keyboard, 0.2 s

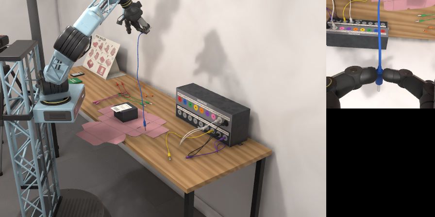R -104 508 2066, 42 85 32, -60 0 80, 6, tips 0 -17 158, 30 105 172, 0 12 160, -30 95 176. Base. Camera 1112, 0 42 91, 100 0 0

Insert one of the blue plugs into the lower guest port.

> d5 f6 s19 x6
